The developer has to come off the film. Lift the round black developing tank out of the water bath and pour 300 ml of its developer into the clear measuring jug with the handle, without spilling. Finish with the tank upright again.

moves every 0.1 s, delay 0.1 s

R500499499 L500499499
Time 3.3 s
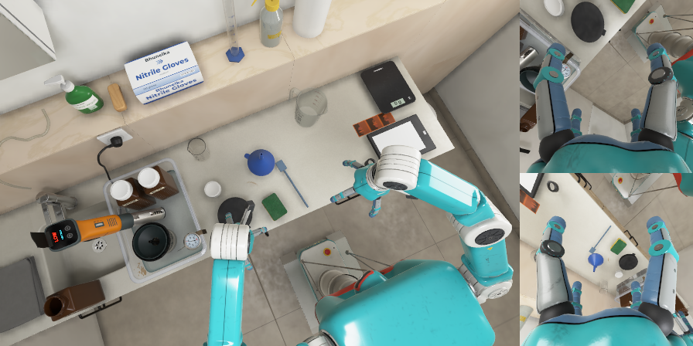C577 R565680281500600500408500462126t500427623i572500623m500572623r428500623e624663258 L486695248500600499592500539126t500573623i573500623m500427623r427500623e487661178

Lt500503499i503500499m500497499r497500499
Lt500512494i512500494m500488494r488500494
L501498499t500523485i523500485m500477485r477500485
R501498499 Lt500527479i527500479m500473479r473500479
Lt500520482i522500481m500478481r478500481
hold
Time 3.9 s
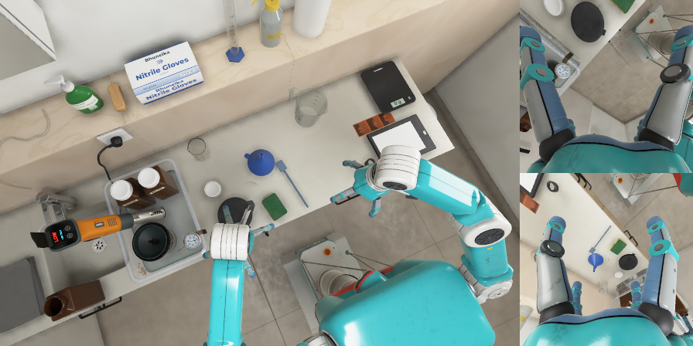C577 R565680281500600500408500462126t500427623i572500623m500572623r428500623e624663258 L486695248500600499592500539126t500601603i600500605m500400605r400500605e487661178

hold
hold
L500499499i500500501m500500501r500500501
L496500498501499502500t500493507i490500509m500510509r510500509
L492501497503497504500t500489509i489500510m500511510r511500510e494505493
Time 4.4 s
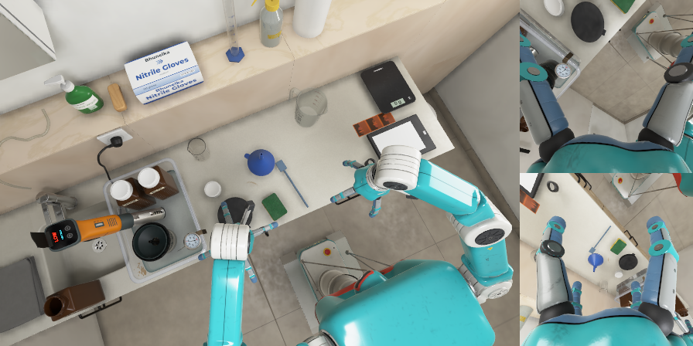C577 R565680281500600500408500461126t500427623i572500623m500572623r428500623e624662258 L486695248499600500592501540126t500602602i599500605m500400605r400500605e487661178

L485502495506495506500t500491506i494500504m500505504r505500504e489509488
L478503493508494509500i496500503m500504503r504500503e485512484
L474504492509493511500t500500498i498500501e484514481
L472505492510492512500t500502499i489500507m500512508r512500508e484517480
L471505491511491513500t500499501i499500500m500501500r501500500e484519479
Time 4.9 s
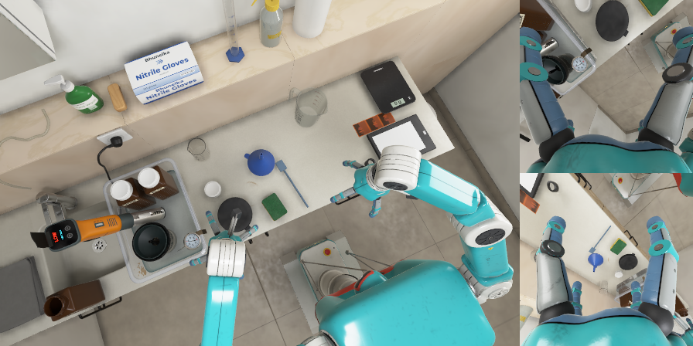C577 R565680281500600500408500462126t500427623i572500623m500572623r428500623e624662258 L473698245481597513585509551126t500593610i590500612m500409612r409500612e480668169

L470505491511491512500i502500499e486519478
L470505491512492512500e486521479
L470505491512492512500e487523479
L470505491512492511500
L471505492513492511500
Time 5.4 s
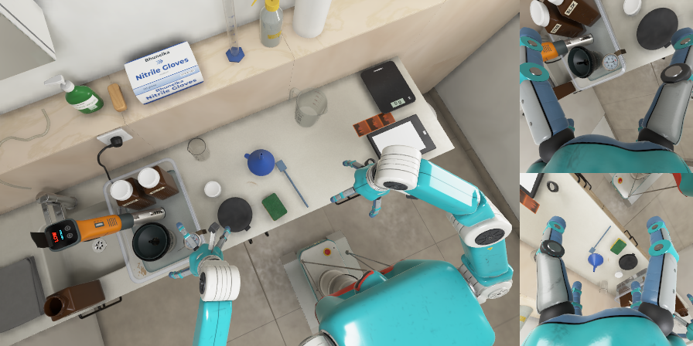C577 R565680281500600500408500461126t500427623i572500623m500572623r428500623e624663258 L456701241458586529573514567126t500592610i592500611m500409611r409500611e472679157

L471505491514493511500
L471505491514493510500
L470506491514493510500
L470506492514494510500
L469507492514494510500
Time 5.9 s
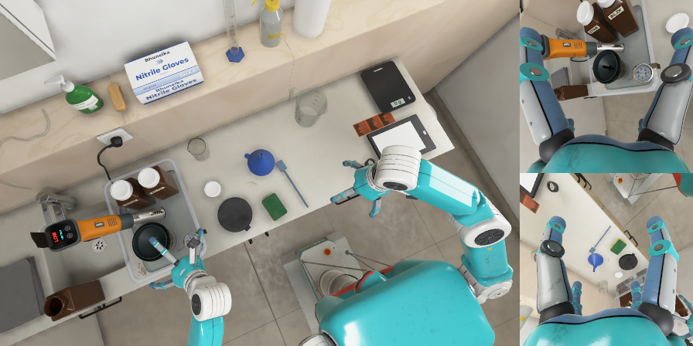C577 R565680281500600500408500461126t500427623i572500623m500572623r428500623e624663258 L439704237438566542562507578126t500592610i592500611m500409611r409500611e469692146

L468509493514495510500
L469516499511496508500
L471522505508497505500
L479520507
L488513505
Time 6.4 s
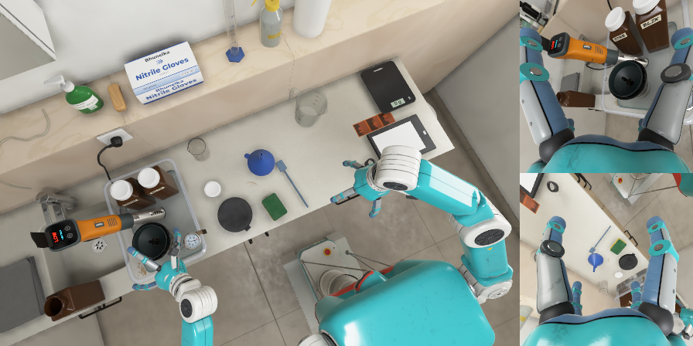C577 R565680281500600500408500462126t500427623i572500623m500572623r428500623e624663258 L423713238428551548556500583126t500592610i592500611m500409611r409500611e468699141

L495506502
L499501500
hold
hold
hold
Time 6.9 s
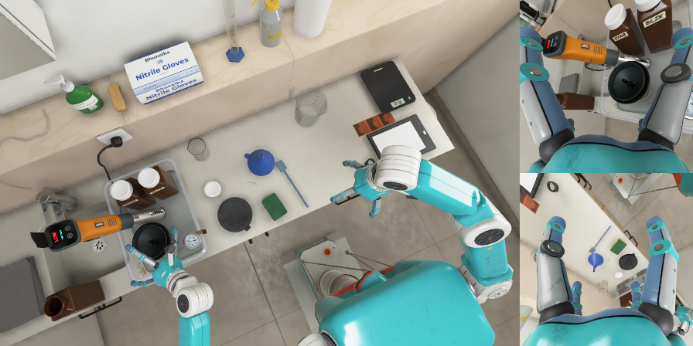C577 R565680281500600500408500461126t500427623i572500623m500572623r428500623e624663258 L422715239428551548556500583126t500592610i592500611m500409611r409500611e468699142

hold
L501497499
hold
hold
hold
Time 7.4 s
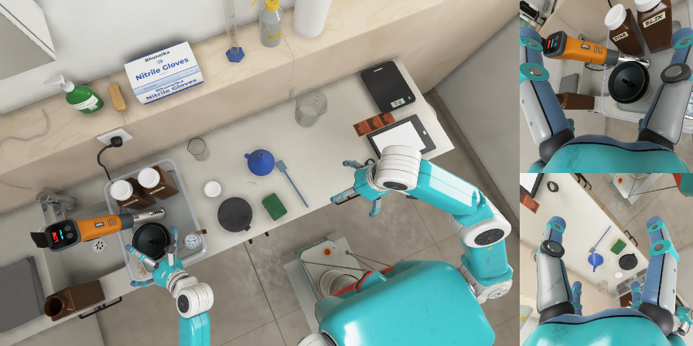C577 R565680281500600500408500461126t500427623i572500623m500572623r428500623e624663258 L422715239428551548556500583126t500592610i592500611m500409611r409500611e468699142

L499503500
L497509501501500501500
L494518503
L492524504
L491528505
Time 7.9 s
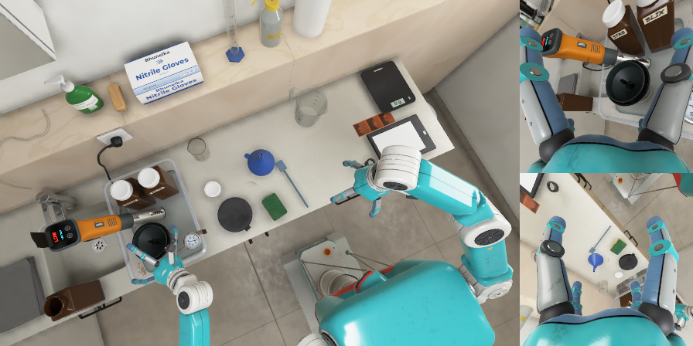C577 R565680280500600500408500461126t500427623i572500623m500572623r428500623e624663258 L420722240428550548556500583126t500592610i592500611m500409611r409500611e468699142

L490530505
L490531505
L490531506
L490531506
L490531506
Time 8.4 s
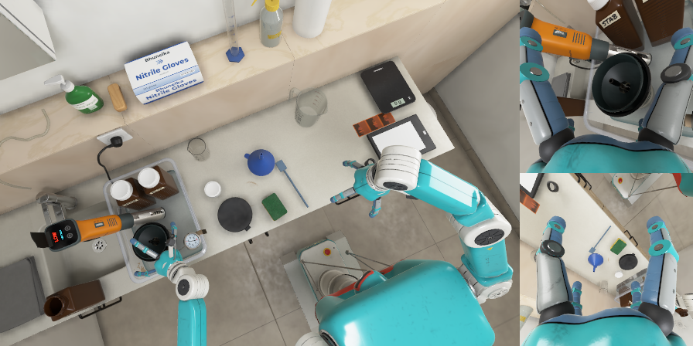C577 R565680281500600500408500461126t500427623i572500623m500572623r428500623e624663258 L414740243428550548556500583126t500592610i592500611m500409611r409500611e466698148

L491529506e495502514
L492527505
L494520503
L496512503
hold
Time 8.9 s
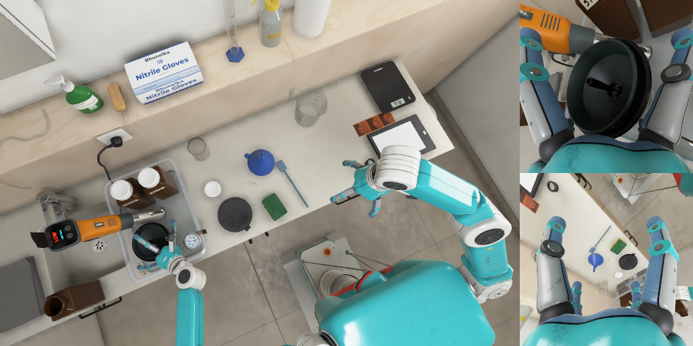C577 R565680281500600500408500462126t500427623i572500623m500572623r428500623e624663258 L410753246428550548556500583126t500592610i592500611m500409611r409500611e464699155

L500500499
hold
hold
hold
Lt500497502m500502502r498500499
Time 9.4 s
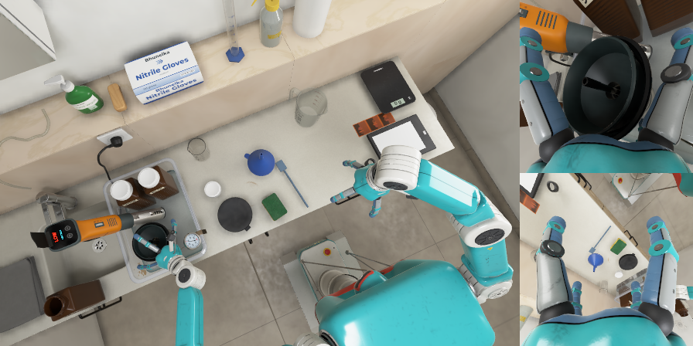C577 R565680281500600500408500462126t500427623i572500623m500572623r428500623e624663258 L410753246428550548556500583126t500592610i592500611m500409611r409500611e464699155

Lt500491507i502500499m500508506r498500500
Lt500485510m500514510r496500498
Lt500485510m500516510r500500501
Lt500489507i502500499r498500499
Lr498500499
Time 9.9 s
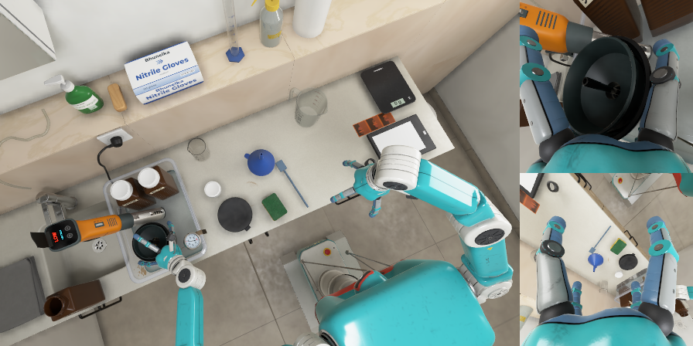C577 R565680281500600500408500461126t500427623i572500623m500572623r428500623e624663258 L410753246428550548556500583126t500575622i595500609m500424622r405500610e464699155

Li501500499
Lm500502501
Lt500493502m500511504
Lt500493502i500500499m500512504r501500501
Li501500499
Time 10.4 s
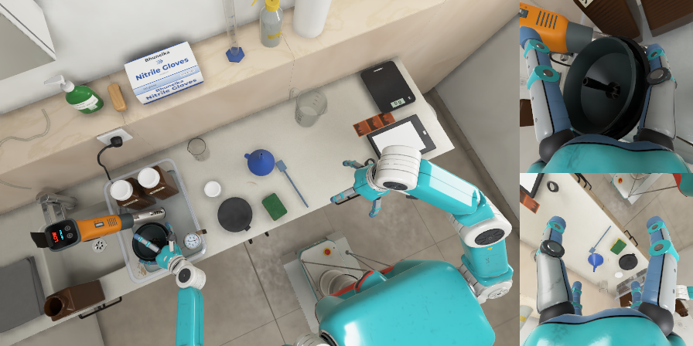C577 R565680281500600500408500461126t500427623i572500623m500572623r428500623e624663258 L410753246428550548556500583125t500569624i593500612m500431624r405500609e464699155

L500499500t500496501i501500499r502500501
Lt500495501i501500499m500509502r502500501
Lt500493501m500510502r502500501
Lt500492502i501500499m500512503r503500503
Lt500491502m500514503
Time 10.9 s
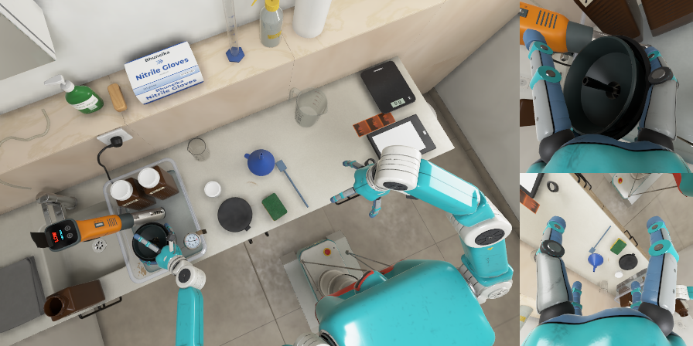C577 R565680280500600500408500461126t500427623i572500623m500572623r428500623e624663258 L410753246428550548556500583120t500567625i590500614m500433624r408500612e464699155

Lt500490502m500516503r504500503
Lt500489502i502500499m500518503r501500501
Lt500488502m500519503
Lt500487502i501500499m500521503r501500501
Lt500486502m500522503r500500499
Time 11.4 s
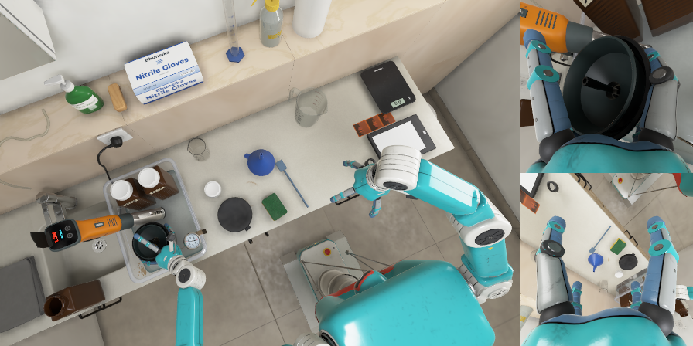C577 R565680281500600500408500461126t500427623i572500623m500572623r428500623e624663258 L410753246428550548556500583118t500565624i591500613m500434624r409500614e464699155

Lt500485502i499500501m500524503
Li497500502m500526503r500500499
Lt500483503m500527503
Lt500482503i499500501m500529503r499500500
Lt500481503i498500501m500531503
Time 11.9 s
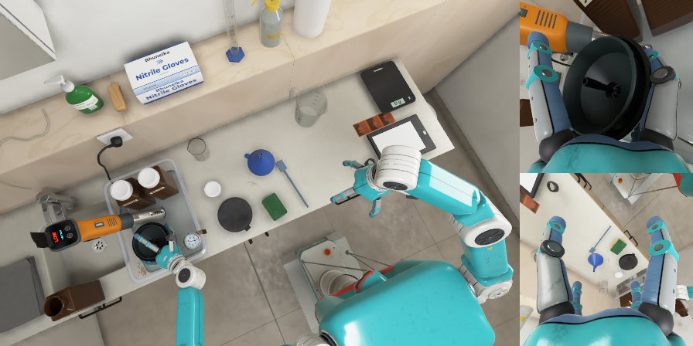C577 R565680281500600500408500461126t500427623i572500623m500572623r428500623e624663258 L410753246428550548556500583117t500565624i588500615m500434624r411500615e464699155

Lt500480503m500532503
Lt500479502i499500501m500534502r501500501
Lt500477503i497500502m500536502r503500502
Lt500476503m500537502
Lt500475502i499500500m500539501r502500501
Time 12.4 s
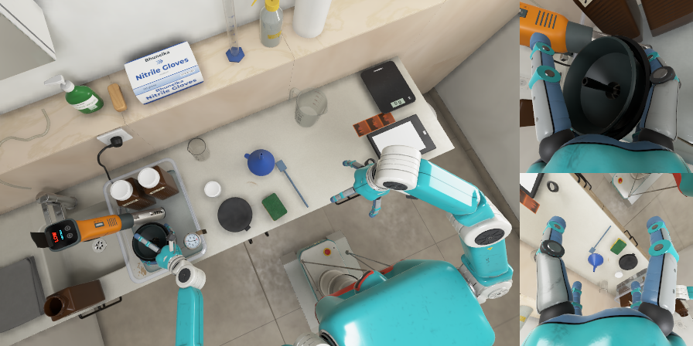C577 R565680281500600500408500461126t500427623i572500623m500572623r428500623e624663258 L410753246428550548556500583117t500565624i585500617m500434624r411500615e464699155

Lt500474502i499500500m500541501r503500502
Lt500473502i498500501m500542500r505500503
Lt500472502i496500502m500544500r506500504
L500497499t500471502i496500502m500545500
L500492499t500470502m500547499
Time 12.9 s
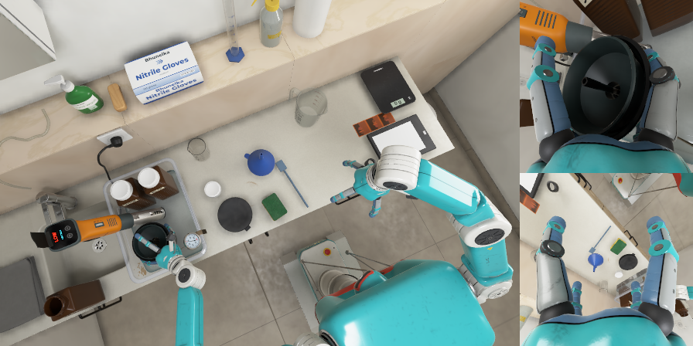C577 R565680281500600500408500461126t500427623i572500623m500572623r428500623e624663258 L410753246428550548556500583116t500564624i581500619m500434624r412500615e464699155

L500485499t500468501i497500501m500548498
L501473500t500467501i498500501m500550498
L502464499t500466501i498500501m500551497r506500504
L502457498t500465500m500553496
L502455498t500464500i498500501m500555495
